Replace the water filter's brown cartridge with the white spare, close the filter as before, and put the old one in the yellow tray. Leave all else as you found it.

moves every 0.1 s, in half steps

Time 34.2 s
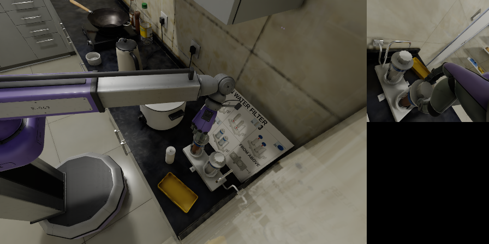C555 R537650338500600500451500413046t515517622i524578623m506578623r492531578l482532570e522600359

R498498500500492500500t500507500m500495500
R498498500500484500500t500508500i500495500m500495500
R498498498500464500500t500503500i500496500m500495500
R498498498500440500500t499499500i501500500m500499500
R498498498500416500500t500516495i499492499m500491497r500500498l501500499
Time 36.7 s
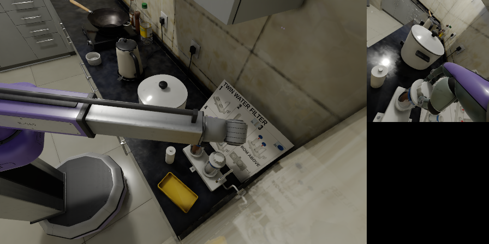C555 R537650338501600500459501591033t515523622i524571623m506572623r492529564l483531557e526599316

R498496500501472504500
Ri498484497
Rt501526491i499486498m500485495
Rt500520493i499490498m500488496r499500498
Rt500521493
Rt500516495i499492498m500491497r500500499
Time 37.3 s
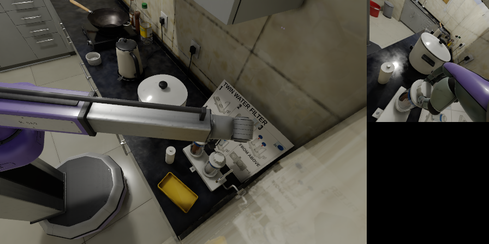C555 R537650338500600500448500586034t516523622i524571623m506572623r492529564l483531556e529600318

R498498498500504500500t500506499i500497500m500497499
R498498500500508500500t500500501i500500501m500501500r500500501
R498498500500516500500t500499500i500501500
R498498498500526500500i500501500m500501500
R498498498500548500500i500501500m500501500
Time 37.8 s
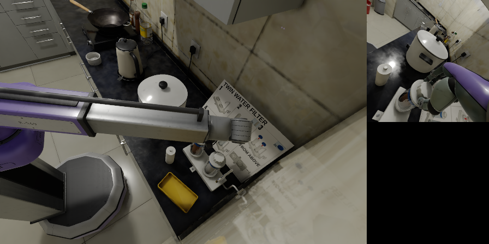C555 R537650338499600500458500591038t515520622i524573623m506574623r492529565l483531556e527600316

R498498498500568498500t501498500i500503500m500503500r500500499
R498498498500588498500t501494500i499507500m500506500r500500503l500500503
R498498498500600498500t500494500i500505500m500504500r499501507l499500508
R498498500502606498500t500497500r499501505l500500506
R496496501502608498500t499500500i500500499r499500503l500501509
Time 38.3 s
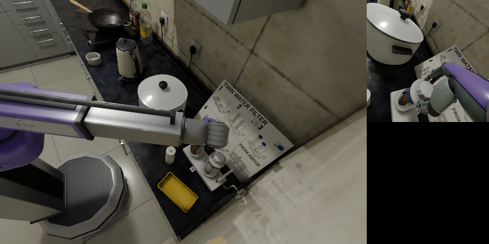C555 R537650338499600500532501595049t516515622i524579623m506579623r492530570l482531562e507600313

R496496499500608498500t499502500r500501503l500501506
R498498498500608498500r500501503
R498498500500608498500t500501500r500501503l500502504
R498498500498608498500r499501503l500501502
R498496500498608498500r499501503l500501502
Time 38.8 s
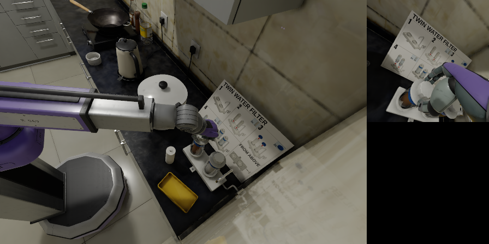C555 R537650338498600501596501529047t515517622i524579622m506579623r492531576l482532568e487600326

R498496500498608498500l500500502
R498496500498608498500r500500501
R500498500496610499500
R500498500496608499500
R500498500496608501500
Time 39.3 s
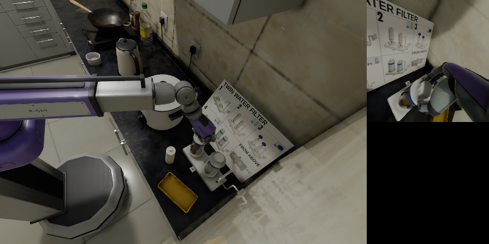C555 R536650339500600502579501439047t515517622i524579622m506579623r491531578l481532570e487600347

R500496498496608501500
R500496498496608501500
R500498500498608500500
R500498500498610502500
R500498498499608504500
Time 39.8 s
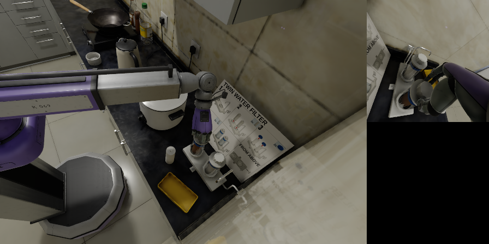C555 R537650339501600501497501400047t515517622i524579622m506579623r491531578l481532570e509600360

R500496498499600504500
R500496498498566502500
R498496498500528502500
R498498498500506502500
hold
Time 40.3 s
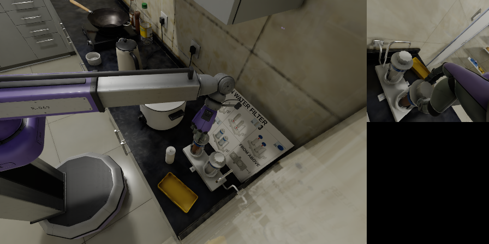C555 R537650338500600500451500413047t515517622i524579622m506579623r491531578l481532570e522599359

hold
hold
R498498498500498500500i500499501m501497500
R498498498500496500500t500504500i500495501m501494500
R498498498500492500500t500508500i500495500
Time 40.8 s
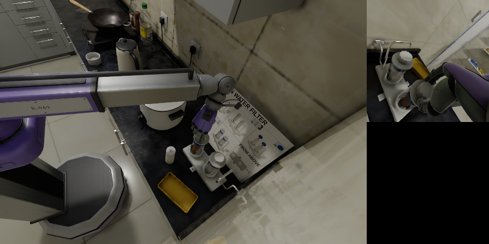C555 R537650338500600500453500412042t515518622i524576623m507575623r491531578l481532570e522600359

R498498500500484500500t500509500i500495500m500494500
R498498500502464500500t500499500i500496500m500498500
R498498498502442500500t501515496i499489499m499490497r500499498l501500499
R495498497500418500500t502531488i498479496m499481493r500499496l502499496
R498498498500402498500t504542480i497475493m499477490
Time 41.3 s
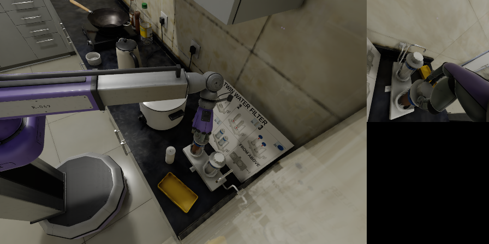C555 R537650338499600500498500400034t516522622i524571623m506571623r491531576l482531568e512600360

R496496499500396498500t503539482i498478494m499480492r500499496l502500496
R496496499500394498500t502538483i498477494m499479492r500499496l502500496
R496496499500394498500t501534486i498479495m500481493r500499496l501500496
R496496499502394498500t500529490i498482496m500484495r500499496l501499496
R496496499502394498500t499522493i498485497m500487496r500499496l500499496
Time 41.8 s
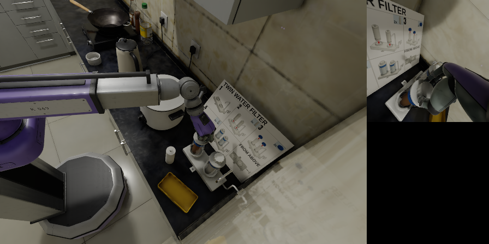C555 R537650339499600500579501438033t516523622i524571623m506571623r492529571l483531561e490599350

R498498498502396498500t499516495i499488498m500490497r500499496l501500496
R498498498502394498500t498512497i499491499m500492498r500499496
R495498497502394500500t499509498i499492499m500493498r500500496
R495498497502394500500t499511498m500492498r500500496l500500499
R497498496502394500500t500513497i498490498m500491497
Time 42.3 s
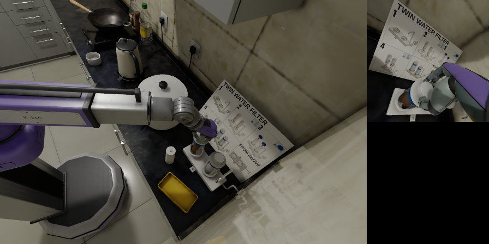C555 R537650339499600499597501525035t515522622i524571624m506572623r492528566l484531557e485599330

R497498496504394499500t500516496i498489498m500489497r500500497
R498498498504394499500t500517496i498488498r500500497
R498498498502394500500t501520494i499487497m500488496
R497496496502398502500t501522493i499487497m500487496
R499494496502420502500
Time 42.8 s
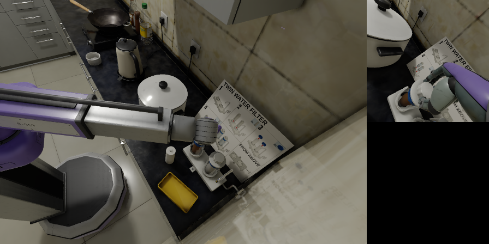C555 R537649338500600499540500592034t514522622i524570623m507571623r492528565l483531556e501599315

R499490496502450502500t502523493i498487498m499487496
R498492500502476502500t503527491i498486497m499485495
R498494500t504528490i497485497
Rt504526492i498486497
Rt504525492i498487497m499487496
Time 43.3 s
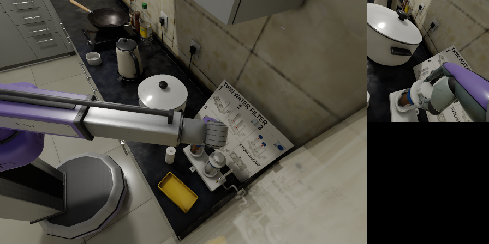C555 R537649338500600501525500597034t514521622i524570623m507571623r492528565l483531556e508599312

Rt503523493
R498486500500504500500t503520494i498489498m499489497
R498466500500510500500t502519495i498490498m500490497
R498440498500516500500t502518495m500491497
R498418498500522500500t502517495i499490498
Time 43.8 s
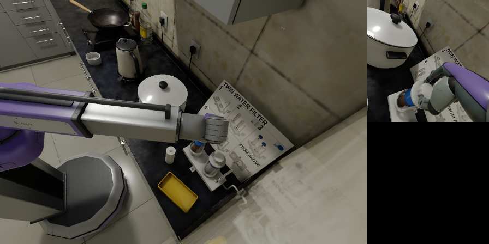C555 R537641338500600500533500594034t515521622i523569623m507571623r492528565l483531556e506594313

R498404498500522500500i499492498
R498400500500516500500t502520495i499491499m500490497
R492398503500512500500t502523493i498490498m500488496
R483398509500512500500t502527491i498487497m499486495
R464416527500514500500t502524492i498488497m499487495
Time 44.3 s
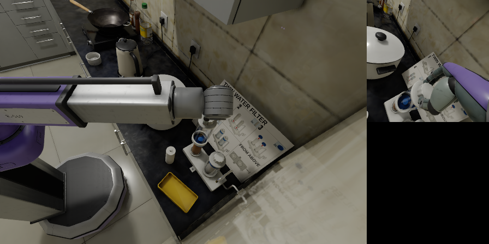C555 R535615340500600500546500589033t515522622i523568623m506571623r492528565l483531556e502572314

R442448549500516500500t502522493i499489497m499488496
R437492567500518500500i499489498
R450532572500522500500
R479566565500522500500t502525492i498488498m500487496
R509584557502520500500
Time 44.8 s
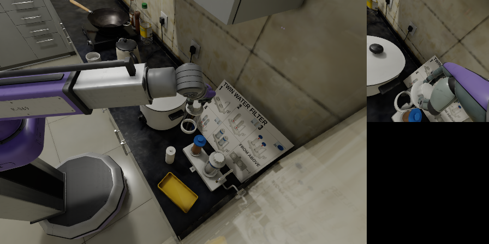C555 R525621356500600500561500579033t516522622i523569623m506571623r492528565l483531556e486573329

R525592548502516500500t501522493i499489497m500488496
R526596542500514500500t501520495i499490498m500489497
R519602539500512500500t501518495i499491498m500490497
R513604536500510498500
R509594527500508498500
